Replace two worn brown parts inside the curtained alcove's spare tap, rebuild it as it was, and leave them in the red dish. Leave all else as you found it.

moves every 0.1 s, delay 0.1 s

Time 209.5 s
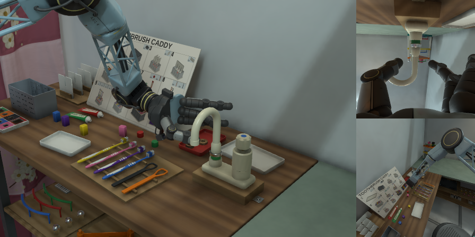C525 R515634519575518436565499576070t500452676i530624657m500546678r470624658e443529494

R478457518
R479458517e479465511
R480459516r500502498e474463516
R481462516r500503497e475467515
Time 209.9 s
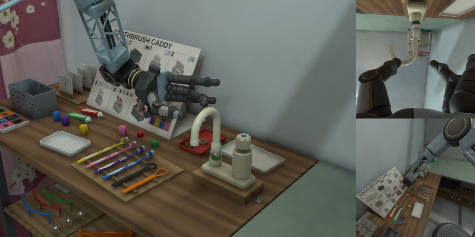C525 R506617526575518437565499576074t500450676i530624657m500548678r470622659e433513499

R485470513
R492481506
R497491503
hold
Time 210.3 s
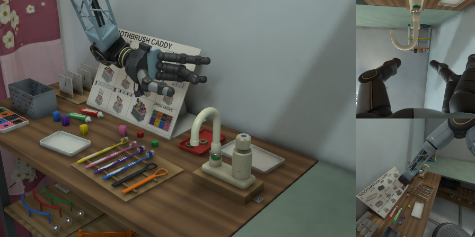C525 R501606530575518436565499576074t500450676i530624657m500548678r470622659e428506501

hold
hold
hold
hold
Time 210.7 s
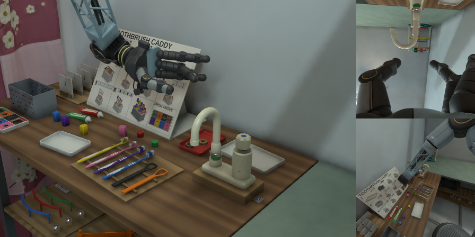C525 R501606531575518436565499576074t500450676i530624657m500548678r470622659e428506502

hold
hold
hold
hold
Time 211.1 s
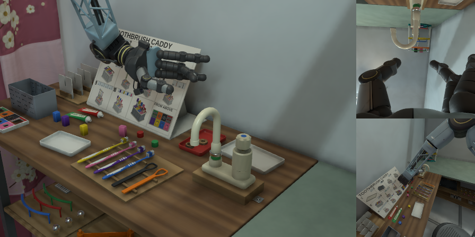C525 R501606531575518436565499576074t500450676i530624657m500548678r470622659e428506502

hold
hold
hold
hold
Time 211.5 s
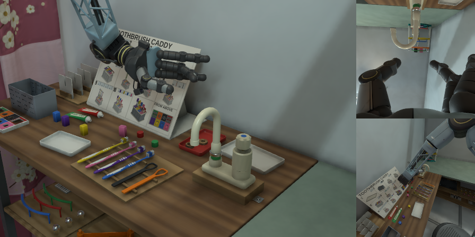C525 R501606531575518436565499576074t500450676i530624657m500548678r470622659e428506502

done
